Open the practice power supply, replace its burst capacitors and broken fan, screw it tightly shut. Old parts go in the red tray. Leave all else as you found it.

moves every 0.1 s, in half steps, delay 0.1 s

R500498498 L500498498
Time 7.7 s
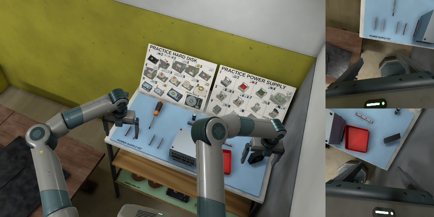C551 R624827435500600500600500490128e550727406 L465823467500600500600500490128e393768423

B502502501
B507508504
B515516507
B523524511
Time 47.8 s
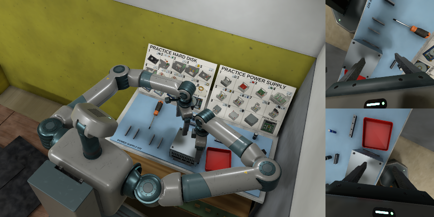C551 R557841457500600500484500401082e605765387 L539841497499600500477500597088e460785526

R498510498 L498510498500496498500
R498512498500506498478 L498510498500496498478
R498512498 L498510498500496500500
R498512498500506500479 L498512498500494500479
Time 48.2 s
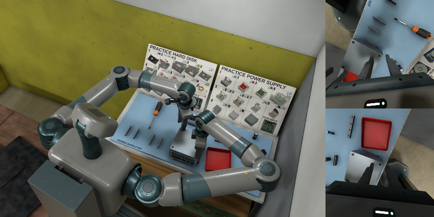C551 R557843456500600500482500402037e606766387 L539843497500600500475500597038e460786526

R498514498500506500500 L498514498
R498518498 L498518498500496498500
R498524500 L496524497
R498530500 L496530499
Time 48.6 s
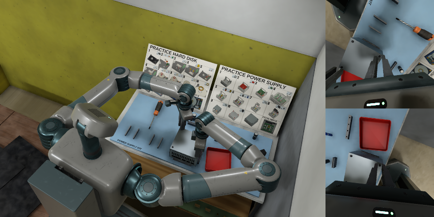C551 R558846456500600500479500402016e606768388 L539846496500600500472500596017e460788526

R496528499 L496530499500498500500
R498524500 L498524502
R498514500 L498514500
hold
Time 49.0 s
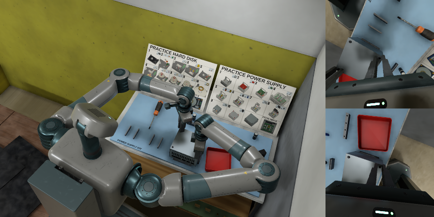C551 R558850456500600500479500402016e606770388 L539850497500600500472500596017e460790526

hold
hold
R496506499500500500484 L498506500500500500483
hold
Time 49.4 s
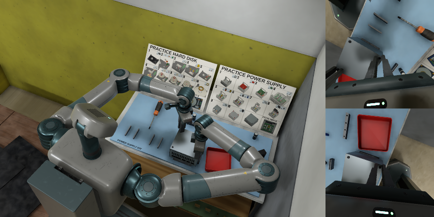C551 R558850456500600500479500402012e606770388 L539850497500600500472500596017e460790526

hold
R498506500
hold
hold
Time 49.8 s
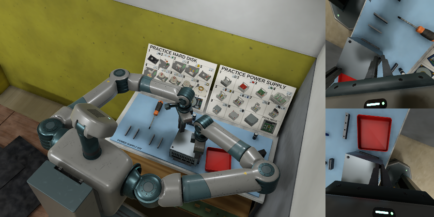C551 R558850456500600500479500402008e606770388 L539850496500600500472500596008e460790526

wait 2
R498504500500488500500 L498504500500488500500
R498500500500466500500 L498500500500466500500
R498500500500432500500e500496500 L498500500500430500500
R498498500500394500500 L496498499500394500500
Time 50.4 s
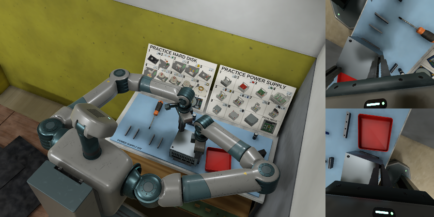C551 R558850456500600500487500401008e606770388 L539850496500600500463500593008e460791526

R498498500500366500500 L496498499500366500500
R498498500500350500500 L496498499500350500500e500512498
R498498500500346500500 L496498499500346500500
R498498498500344498500e500500502 L498498500500344500500
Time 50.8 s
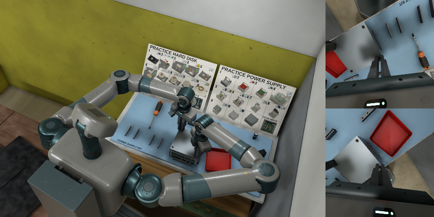C551 R558850456500600500553500415008e606770388 L539850497500600500412500548008e460792525

R498498498500342498500 L498498500500344500500
R498498498500342498500 L498498500500342500500
R500498498500342498500e500502502 L498498500500342500500e505516495
R501498496500342498500 L498498500500342500500
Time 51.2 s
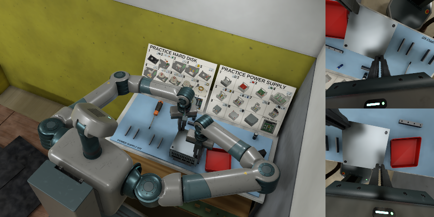C551 R557850457500600500599500484008e606771388 L539850497500600500406500466008e460795525

R501498496500342498500 L498498500500342500500
R501498496498342498500e499498506 L498498500500342500500
R503498496498344498500 L498500500500342500500
R503498496498344498500 L498498500500342500500e507514493
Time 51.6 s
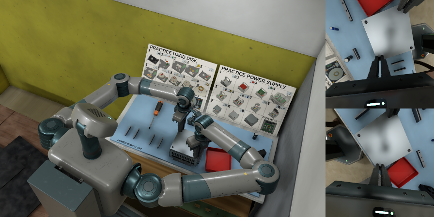C551 R557850456499600500577500564008e606771388 L539850496500600500463500407008e460798524

R502498498500344498500 L498498500500342500500
R502498498500342498500 L498498500500342500500
R502498498500342498500e499502504 L498500502500344500500
R502498498500342498500 L498500502500344500500
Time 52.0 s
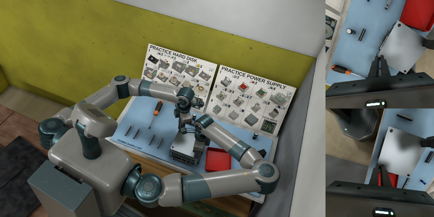C551 R557850456499600500504500600008e606771388 L539850496500600500545500411008e461801523

R502498500502342498500 L498498502500344500500
R502498500502358498500e500500502 L498498502500356500500e505510495
R502498500502382498500 L498500502500380500500e499484504
R502498502502432498500 L498500502500430500500e496454513
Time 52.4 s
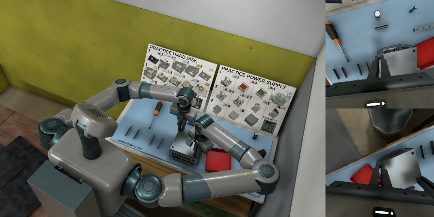C551 R557850456499600499430500571008e606771388 L539850496500600500596500472008e461803522

R502498502500490498510 L498500502500490500510e495434517
R502498502500550498507 L498500502500552500507e491412521
R500500500500600498500 L498498500500602500500e496424513
R498498500500632498500 L496498497500634500500
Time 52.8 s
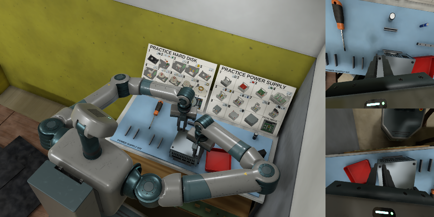C551 R558850456500600500426500567015e606771388 L539850497500600500597500477015e460792525

R498498498500650500500 L496498497500648500500
R498498500500656500500e500500502 L496498497500654500500e500484500
R498498500500658500500 L498498500500656500500
R496498499500658500500 L498498500500658500500
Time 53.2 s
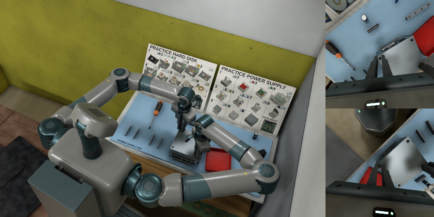C551 R558850456500600500495500600015e606771388 L539850496500600500553500415015e460788526

R496498499500658500500e500494500 L498498500500658500500
R496498497500658500500 L496498499500658500500
R498498500500658500500 L496498499500658500500e500494500
R496498499500656500500 L496498499500658500500
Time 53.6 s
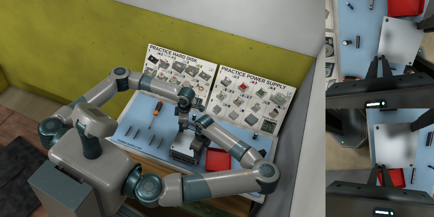C551 R558850456500600500572500570015e606770387 L539850497500600500471500404015e460787526

R496498499500656500500 L498498500500658500500
R496498499500656500500e499500504 L498498500500656500500e500494500
R498498500500658500500 L498500498500656500500
R498498500500658500500 L498500498498658500500
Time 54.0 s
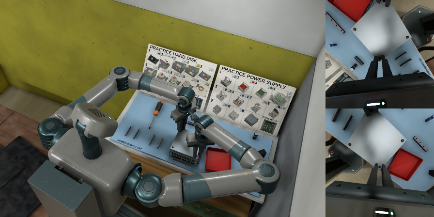C551 R558850456500600500600500493015e606770388 L539850497500600500409500458015e460786526

R498498500500658500500e499498504 L496500497498658500500e500496500
R498498500500658500500 L496500497498658500500
R498498500500658500500 L496500497500658498500
R496500497500656500500e500498502 L496500497500658498500
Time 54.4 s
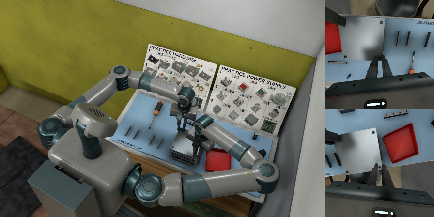C551 R558850456500600500560500420015e606770388 L539850497500600500408500540015e459785526

R496500497500640500500 L498500498500640500500
R498498500500616500500 L498500500500616500500
R498498500500564500500 L498500502500562500500e502498498
R498498500500506500485 L498500500500506500485
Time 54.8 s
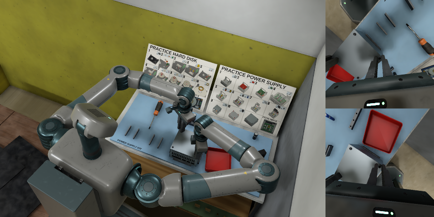C551 R558850456500600500492500400015e606770388 L539850496500600500459500591015e460785526

R498498500500442500500 L496500499500444500500
R496500499500394500500 L496498499500394500500
R498498500500364500500e500504500 L496500499500364500500e504504499
R498500500500350500500 L496500499500348500500
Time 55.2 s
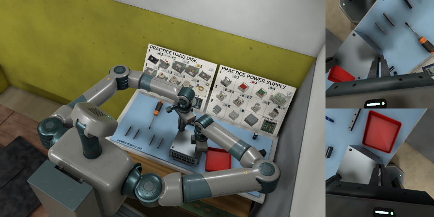C551 R558850456500600500519500402008e606770388 L539850496500600500436500577008e459785526

R498498500500344500500 L496500499500344500500
R498498500500342500500e500500500 L496500499500342500500
R498498498500342500500 L496500499500342500500
R498500498500342500500 L498500500500342500500e502502498
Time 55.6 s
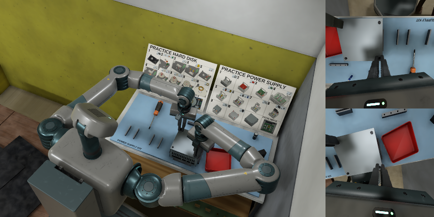C551 R558850456500600500586500448008e606770388 L539850497500600500400500504007e459786526

R498500498500342500500 L498500500500342500500
R498498498500344498500e499502504 L498500500500340500500
R498498498500344498500 L498500500500340500500
R498500498500344498500 L498500500500340500500
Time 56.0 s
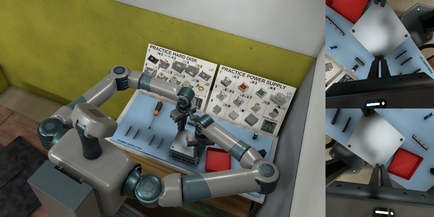C551 R557850456499600500595500530008e606771388 L539850497500600500431500428007e459786526

R500500498500342498500e500498502 L498500500500342500500
R500500498500342498500 L498500500500342500500
R500498498500342498500 L498500500500342500500
R500500498500342498500 L498500500500340500500e505508497
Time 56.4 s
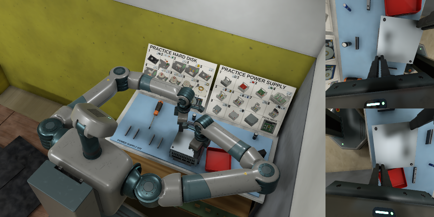C551 R557850456500600500541500591008e606771388 L539850496500600500508500400007e460788526

R500500498500342498500 L498500500500340500500
R500500500500342498500 L498500502500340500500
R502500500500344498500e499504504 L498500502500344500500
R502500500500362498500 L498500502500362500500
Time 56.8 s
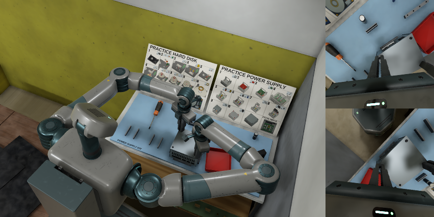C551 R557850456500600500458500591008e606772388 L539850496500600500580500440007e460789526

R502500500500388498500 L498500502500386500500
R500500500500424498500 L498500502500424500500e502504498
L498500502500456500500
hold
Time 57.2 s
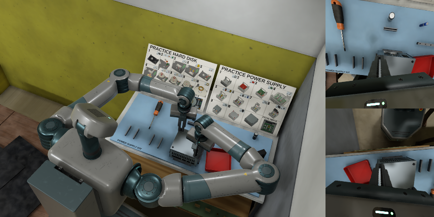C551 R557850456500600500415500552008e606772388 L539850496500600500600500495007e460790526

hold
hold
hold
R498498500500500500500
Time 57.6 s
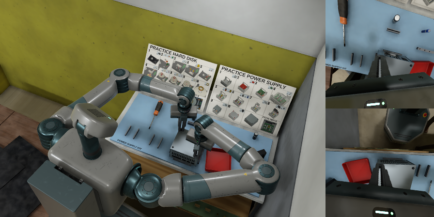C551 R557850456500600500412500548008e606772388 L539850496500600500600500500007e460790526

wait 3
R498498500500504500510 L498500502502506500510
R498498500500524500507 L498500502502524500507
R500500502500552500500 L498500502500550498500
R500500500500590500500 L496498499500588498500
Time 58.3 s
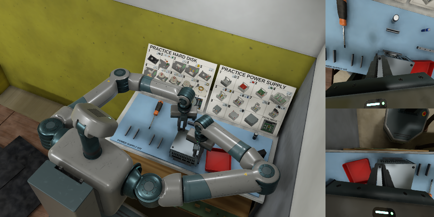C551 R557850456500600500417500556015e606772388 L539850497500600500600500491015e460790526

R498498500500620498500e499498504 L496498497500622500500
R498498500500642498500 L496498497500644500500
R498498500500652500500 L498498500500654500500e500490500
R498498500500656500500 L498498500500656500500
